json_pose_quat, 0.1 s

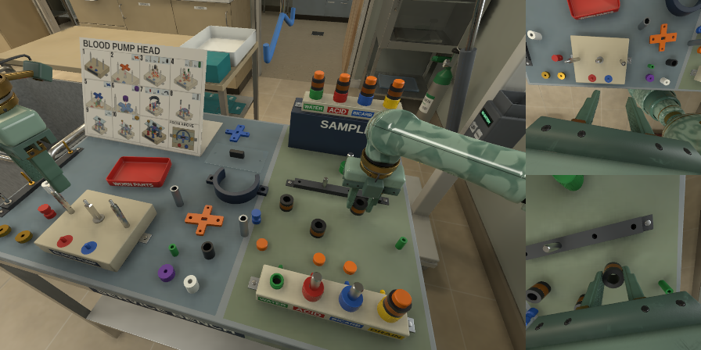R 543 -187 894, 1 0 -100, -17 -99 0, 33. L 399 366 1082, 0 0 -100, -35 -94 0, 47. Base. Head 5 45. Camera 152 7 1365, 70 6 -71, 9 -100 0
{"right": {"position": [0.543, -0.187, 0.894], "rotation": [0.001, -0.996, 0.085, -0.007], "gripper": 0.033}, "left": {"position": [0.399, 0.366, 1.082], "rotation": [0.002, 0.984, -0.175, -0.002], "gripper": 0.047}, "base": [0.000, 0.000, 0.000], "head": [0.086, 0.785]}

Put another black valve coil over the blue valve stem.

{"right": {"position": [0.524, -0.183, 0.936], "rotation": [0.000, -0.999, 0.055, -0.003], "gripper": 0.021}}
